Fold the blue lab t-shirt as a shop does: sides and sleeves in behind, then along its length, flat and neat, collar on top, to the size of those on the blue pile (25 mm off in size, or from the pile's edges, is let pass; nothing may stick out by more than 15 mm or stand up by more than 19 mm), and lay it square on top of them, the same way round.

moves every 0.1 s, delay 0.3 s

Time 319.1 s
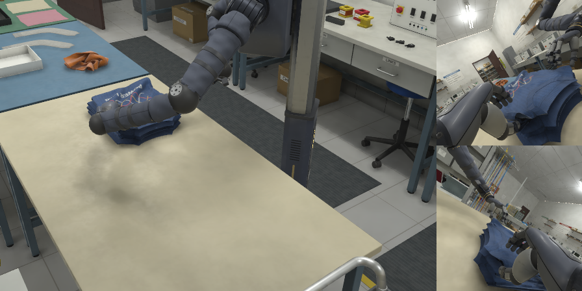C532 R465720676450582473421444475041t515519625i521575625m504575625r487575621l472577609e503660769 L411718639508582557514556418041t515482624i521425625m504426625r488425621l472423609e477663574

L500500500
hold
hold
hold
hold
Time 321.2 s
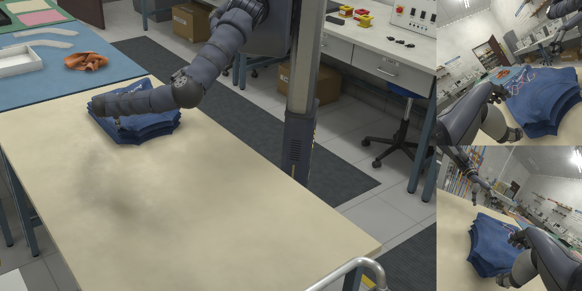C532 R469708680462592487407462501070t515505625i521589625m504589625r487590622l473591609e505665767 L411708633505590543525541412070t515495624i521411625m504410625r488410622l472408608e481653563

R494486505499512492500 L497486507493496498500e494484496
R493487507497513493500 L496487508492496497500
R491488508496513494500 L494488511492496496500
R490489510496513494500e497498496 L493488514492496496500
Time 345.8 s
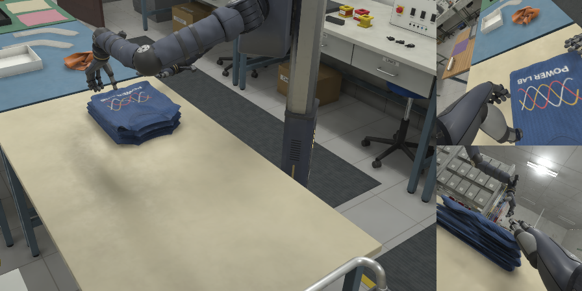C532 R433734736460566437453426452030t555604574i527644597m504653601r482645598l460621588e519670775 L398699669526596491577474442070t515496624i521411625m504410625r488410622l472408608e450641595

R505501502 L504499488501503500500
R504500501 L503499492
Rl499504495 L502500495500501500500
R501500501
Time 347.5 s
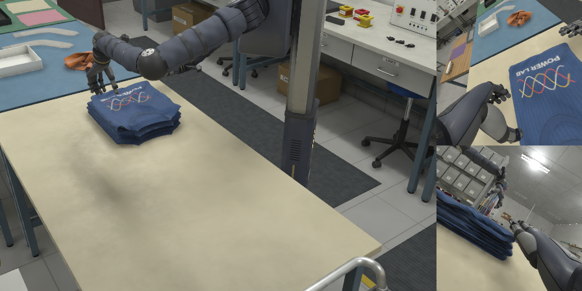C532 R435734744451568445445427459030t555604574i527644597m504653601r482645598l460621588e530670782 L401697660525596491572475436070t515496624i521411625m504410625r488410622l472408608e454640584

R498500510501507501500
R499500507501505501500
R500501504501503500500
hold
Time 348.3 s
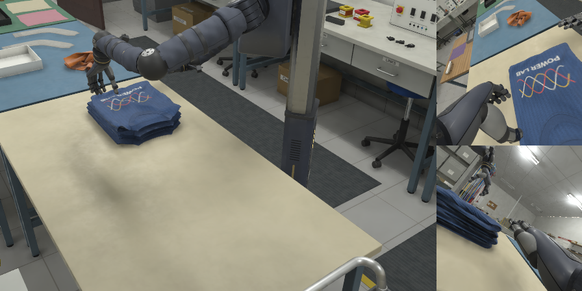C532 R433735754440569460438428470030t555604574i527644597m504653601r482645598l461620588e537672784 L401697660525596491572475436070t515496624i521411625m504410625r488410622l472408608e454640584

R502493492501500498500 L507501492
R503492489502500498500 L509502490499502500500
R503490486502500497500 L511502487498502500500
R504490484502501496500 L512503485498502499500e506494487
R503489482503500496500 L513504484498503499500
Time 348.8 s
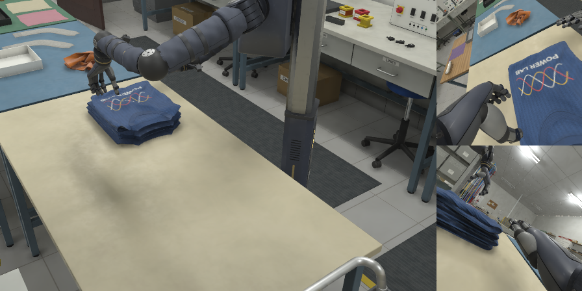C532 R433733753441570460436429469030t555604574i527644597m504653601r482645598l461620588e539671786 L402698658525596489572474435070t515496624i521411625m504410625r488410622l472408608e455640583

R503490481503500496500 L513505484498503499500
R502491480503500495500 L513506485497503499500
R502493480503500495500 L512507485497503499500
R500494480503500495500 L511507486497504499500
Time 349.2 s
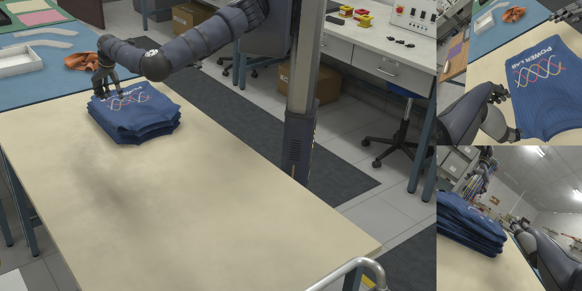C532 R435729746445575463432434467030t555604574i527643597m504653601r482645598l461621588e542669789 L407699651525596486569472434070t515496624i521411625m504410625r488410622l472408608e458638577

R500495479503500495500 L511508487498504499500
R500496478503500495500 L509508488498503499500
R499498478503500495500 L508508489497503499500
R498500478503500496500 L507508491
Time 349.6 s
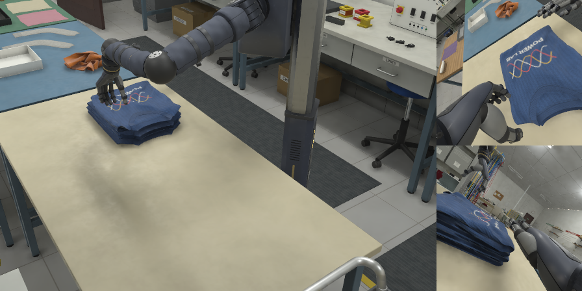C532 R435726737451580467428441464030t555604574i527643597m504653601r482645598l461621588e542668790 L413702645525595481566469431070t515496624i521411625m504410625r488410622l472408608e462638572

R497501479503500496500 L506509492
R497503479502500496500 L505509493
R496504480502500497500 L504509494
R496506481502499497500 L503511495
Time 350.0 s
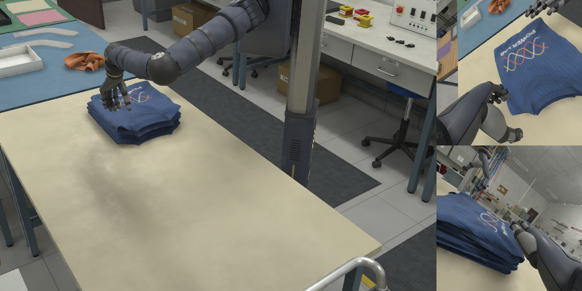C532 R435726728456585471424448462030t555604574i527643597m504653601r482645598l461621588e538668789 L416705640525594477562466430070t515496624i521411625m504410625r488410622l472408608e464638569

R496508482503499497500 L503513495
R497512487503500497500 L503516495
R499515492502500497500 L503517495
R501516497 L502515497
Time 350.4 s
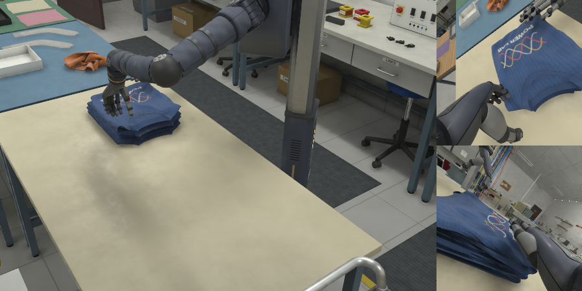C532 R434728719461588473421453460030t555604574i527643597m504653601r482645598l461621588e532669785 L418710637525594477562466430070t515496624i521411625m504410625r488410622l472408608e466638568

R501514500 L501512499
R502511501l500499500 L501509500
R502508501 L500505500
L500502499
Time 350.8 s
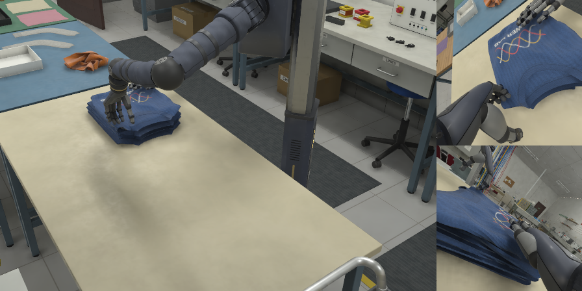C532 R433734715465591476419458458030t555604574i527643597m504653601r482645598l461621588e529671781 L419716635525594477563466430070t515496624i521411625m504410625r488410622l472408608e467640567

Rl499504495 L500501499
L500500500
hold
hold
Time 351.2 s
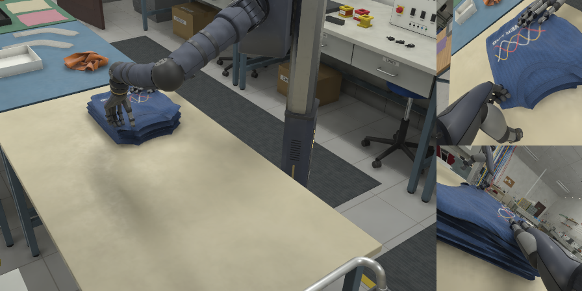C532 R434737716465590476420458458030t555604574i527643597m504653601r482645598l461618591e530673780 L419719635525594477562466430070t515496624i521411625m504410625r488410622l472408608e467641568

hold
R501500501
R503500502
R505500503 L500501499
R507500503 L500502499
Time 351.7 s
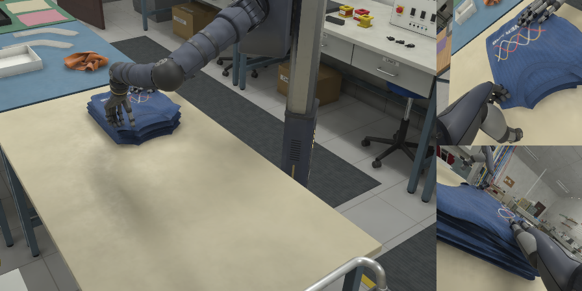C532 R434737716465591476419458458030t555604574i527643597m504653601r482645598l461621588e530673780 L419719635525594477563466430070t515496624i521411625m504410625r488410622l472408608e467641568

R507500503
R507500504 L501502500
R507500504 L500502499
R507500504 L500502499
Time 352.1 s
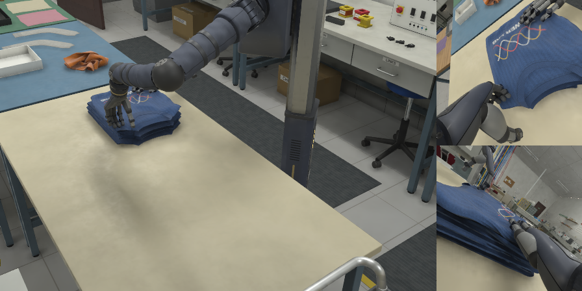C532 R436737717465591476420458458030t555604574i527644597m504653601r482645598l461621588e532673781 L419720635525594477563466430070t515496624i521411625m504410625r488410622l472408608e467641568

R507500504
R507500504 L500502499
R507500504 L500502499
R506499503 L501502499
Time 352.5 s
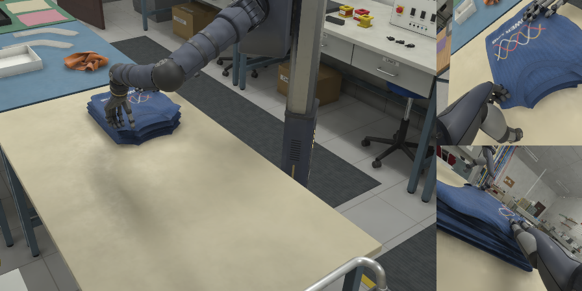C532 R439737719465590476420458458030t555604574i527643597m504653601r482645598l461621588e535673782 L419720634525594477562466430070t515496624i521411625m504410625r488410622l472408608e467642568

R505500503
R504500502 L500501499
R502500501
Rl500499500
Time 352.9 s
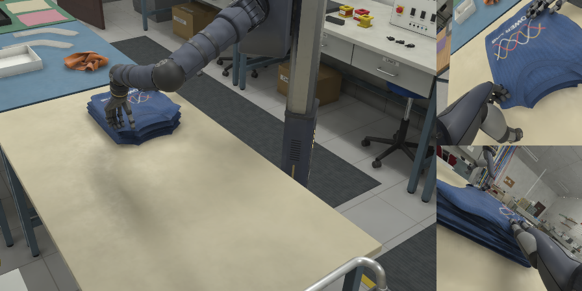C532 R442737720465590476420458458030t555604574i527643597m504653601r482645598l461621588e538673784 L419721634525594477562466430070t515496624i521411625m504410625r488410622l472408608e467642568

R500500500
Rl499502497 L500501500500500500500m501501500
Rl499504495 Li500500501
hold
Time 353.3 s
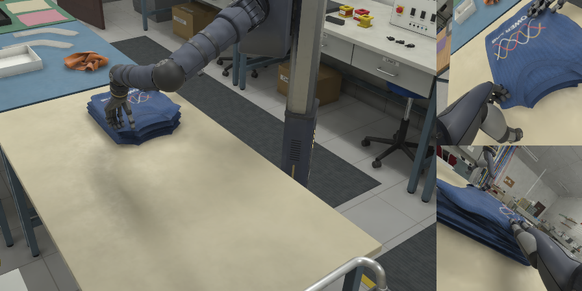C532 R442737721465591476419458458030t555604574i527643597m504653601r482645598l461620589e539673784 L419721634525594477563466430070t515496624i521411625m504410625r488410622l472408608e467642568

hold
hold
Lm499500500
Li499500499
hold
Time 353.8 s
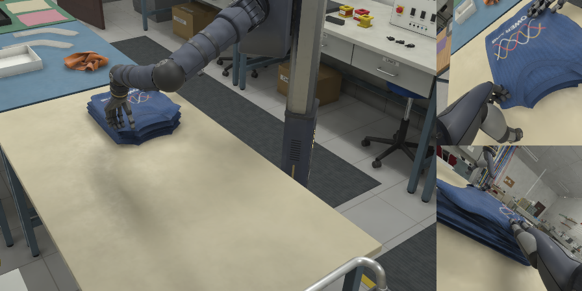C532 R442737721465591476419458458030t555604574i527643597m504653601r482645598l460621588e539673784 L419721634525594477563466430070t515496624i521411626m504411625r488410622l472408608e467642568

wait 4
R502500501
R504500502 Li501500500
R507500504
R509500505 L500500499500500500500
R510500505
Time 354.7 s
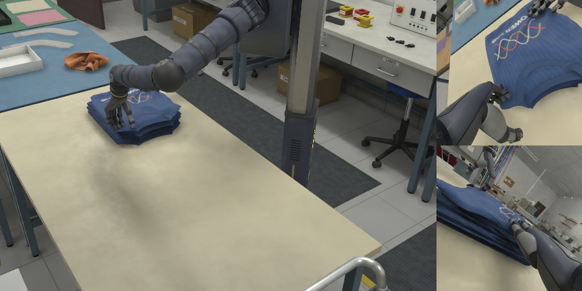C532 R443737721465591476419458458030t555604574i527643597m504653601r482645598l460621588e539673784 L419721634525594477562466430070t515496624i521411625m504411625r488410622l472408608e467642568

R510500505499499500500
R509500505
R509500506500500500500 L500501500i499500501
R510500505
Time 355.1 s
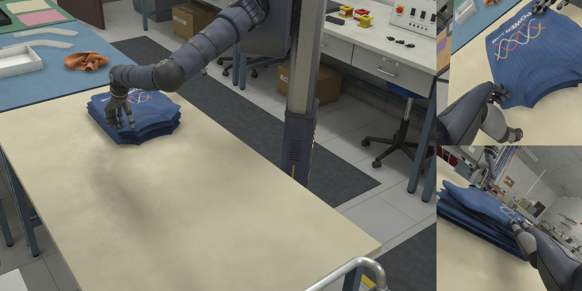C532 R447737723465590476420458458030t555604574i527643597m504653601r482645598l460621588e543672786 L419721634525594477563466430070t515496624i522411625m504411625r488410622l472408608e467642568

R510500505
R509500505
R509500505 Lm501499500
R509500505l500499500 Li500500499
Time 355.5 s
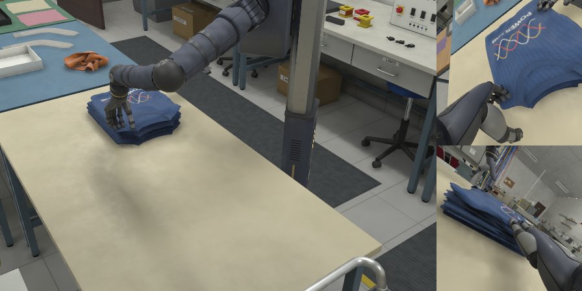C532 R451737725465590475420457458030t555604574i527643597m504653601r482645598l460621588e547671788 L419721634525594477562466430070t515496624i521411626m504411625r488410622l472408608e467642568

R509500506
R510500505l500502497
R510500505
R509500506
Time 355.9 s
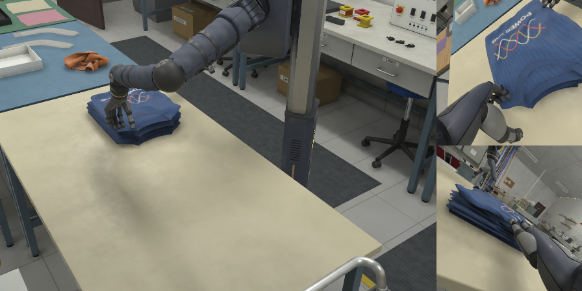C532 R455737728465590475420457458030t555604574i527643597m504653601r482645598l461620589e551670789 L419721634525594477562466430070t515496624i521411626m505411625r488410622l472408608e467642568

R509501505 Lm499500500
R508500503
R506500503
hold
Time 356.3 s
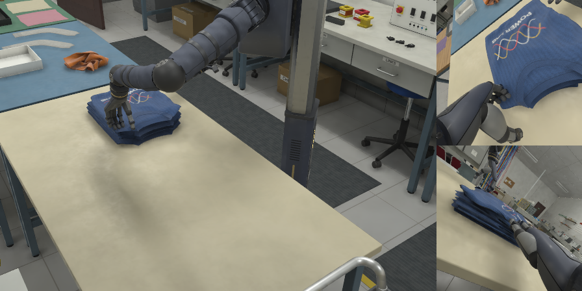C532 R459737730465590475420457458030t555604574i527643597m504653601r482645598l461620589e555669791 L419721634525594477563466430070t515496624i521411625m505410625r488410622l472408608e467642568

hold
hold
hold
hold
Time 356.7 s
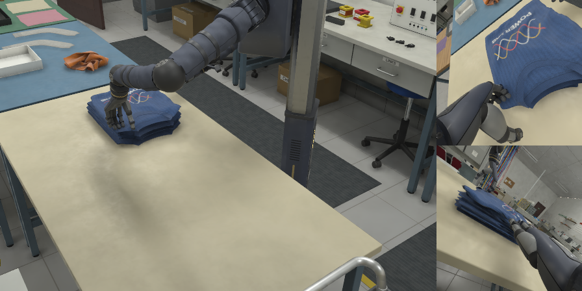C532 R461737731465590475420457458030t555604574i527643597m504653601r482645598l461620589e557669791 L419721634525594477563466430070t515496624i521411625m504411625r488410622l472408608e467642568

R501500502 L500496500
R502500505499499502500 L500492500i500499501m500500501
R502501508498499503500 L500487500
R503502511497500504500 L501482500i500500501
R502502514496500506500 L500477500i500501499m500500499
R500502516496500507500 L499473501i500501499m500500499
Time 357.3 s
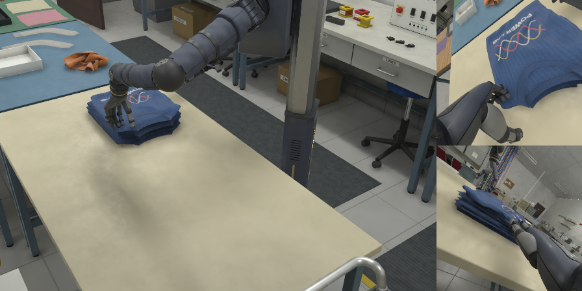C532 R462737732463589474421456458030t555604574i527643597m504653601r482645598l461620588e558668792 L419719634525594477562466430071t515496624i521410626m504410626r488410622l472408608e467641567

R496501515496500506500 L497473503501498500500e498488497
R492501514497500504500 L495474507502497500500
R491501513497499503500 L491476511503497500500
R492501512498499503500 L489479514503498500500
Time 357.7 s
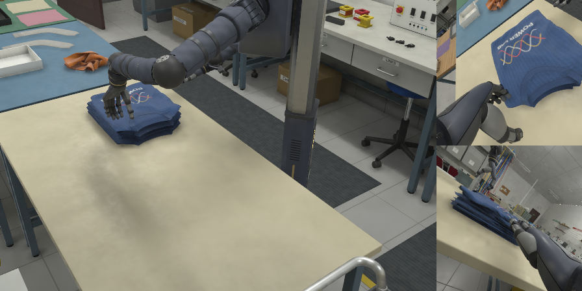C532 R462738738456584469425447461030t555604574i527643597m504653601r482645598l461621588e562669791 L419709634525594477563467430070t515496624i521411625m504411625r488410622l472408608e468638566

R492500511498500503500 L487482516502498501500
R492500510498500503500 L486484517502497501500
R493500509498500503500 L484486518502497501500
R493500508499500503500 L484488519502498501500
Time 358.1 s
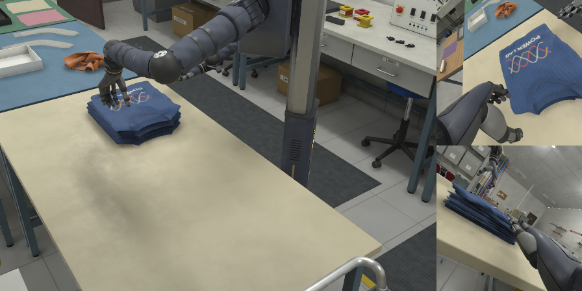C532 R458738743452581466428441462030t555604574i527643597m504653601r482645598l461621588e560669791 L415699639525595482566470431070t515496624i521411625m504411625r488410622l472408608e466635567

R492500508499500503500 L484490520502498501500
R493500507499500502500 L483491521502498500500
R494500506498500502500 L483492521502498500500
R493500506498500502500 L483494520
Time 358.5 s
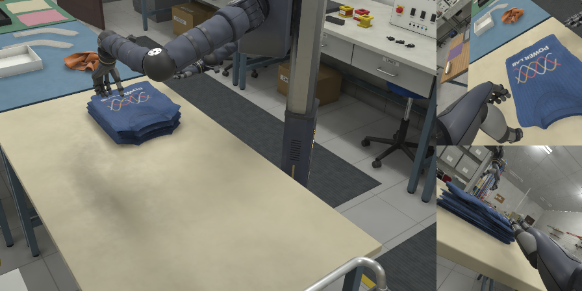C532 R455738747448578464431437463030t555604574i527643597m504653601r482645598l461621588e557670790 L408693648524596486569472433070t515496624i521411625m504411625r488410622l472408608e461636573

R494500506499500502500 L485496518501499501500
R495500504 L488497515501499501500
R496500502499500501500 L491498511501499501500
R498499501 L493499507
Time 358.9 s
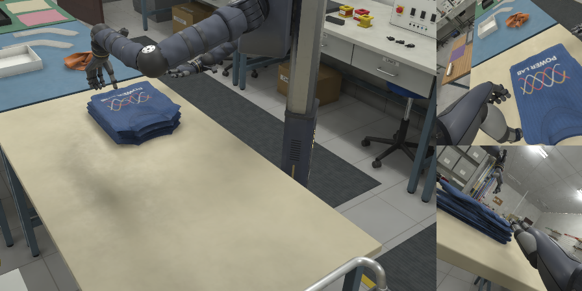C532 R451738750446575462433434465030t555604574i527643597m504653601r482645598l461621588e555671789 L401690657525596488570474434070t515496624i521411625m504411625r488410622l472408608e455637581

R499499501 L497499504
Rl500499500
L500500500
hold
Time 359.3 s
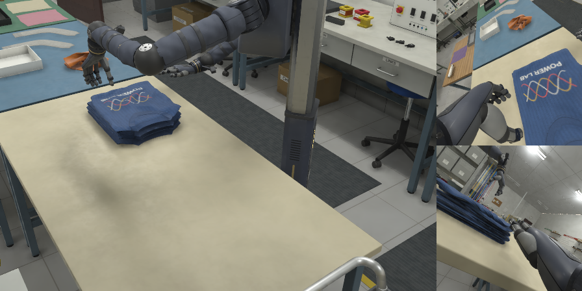C532 R450738751445574461434433466030t555604574i527643597m504653601r482645598l461621588e553672788 L397690661524596490571475434070t515496624i521411625m504411625r488410622l472408608e452637587

Rl499504495 L501500499t500504500i500496500m500497500r500496500l500497499
R501496501501501500500 L503498496500499500500t500512500i500488500m500488500r500489500l500491496
R502492503501502499500 L506495491500498501500t500516499i500487500m500484500r500486500l500489495
R503487506501503497500 L510492485501497501500
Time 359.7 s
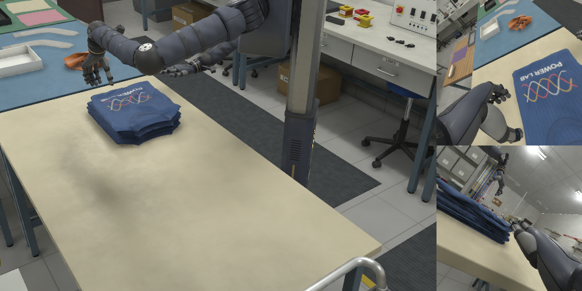C532 R450738751445574461434433466030t555604574i527643597m504653601r482645598l461618591e553671789 L397690661524597490571475434070t515496624i521411625m504410625r488410622l472408608e452637587

R504483507501504496500 L513489481501497501500i500494499r500493500l500495497e511491477
R505478509502505496500 L516486476500496501500i500497499e514488473
R505474510502506495500 L519484472500495501500
R505472511502506495500 L520483470501495501500
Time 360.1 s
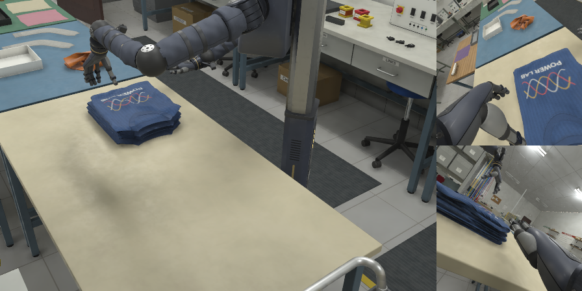C532 R451733753446576464431436467030t555604574i527643597m504653601r482645598l461620588e555669791 L400687657523597491574477437096t515511623i521397625m504395625r488396622l472397603e454636582

R505473511502506495500 L520483470501495501500
R505473511502507495500 L520484471501495501500
R505473511502507495500 L520484471500495500500
R505473511502506495500 L520483471500495500500
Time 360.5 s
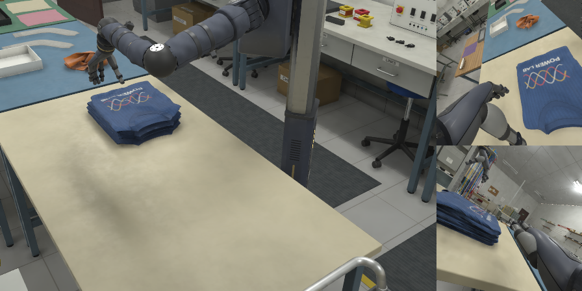C532 R453723758449581471424442471030t555604574i527643597m504653601r482645598l461621588e561662797 L408680645521597494579479442096t515512623i521394624m504394625r487393622l473398604e462631570

R505472511502506495500 L520483470500494501500
R505472511502506495500 L520484470501495501500
R505474511502506495500 L520484471501495501500
R504477510502506496500 L518486475500496501500
